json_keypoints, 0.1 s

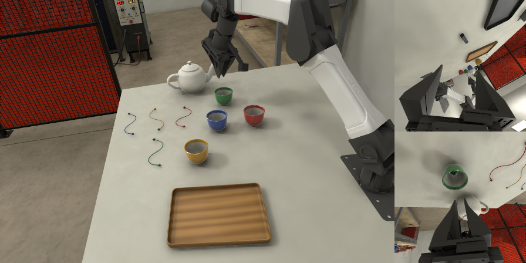R 359 -729 115, 27 -35 -90, 85 53 5, 17. L 220 37 108, 33 -71 -63, 81 -13 57, 75. Camera 433 119 510, 3 -81 -59, -99 4 -11
{"right": {"points": [327.1, -687.0, 223.3, 343.3, -738.7, 114.6, 374.9, -718.9, 116.3]}, "left": {"points": [180.7, 121.9, 183.0, 258.3, 30.6, 135.0, 181.5, 43.4, 80.6]}}

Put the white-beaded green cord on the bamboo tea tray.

{"right": {"points": [328.5, -694.0, 220.4, 345.2, -747.2, 112.5, 376.4, -726.8, 113.7]}, "left": {"points": [180.8, 121.9, 183.0, 258.3, 30.5, 135.0, 181.5, 43.3, 80.6]}}
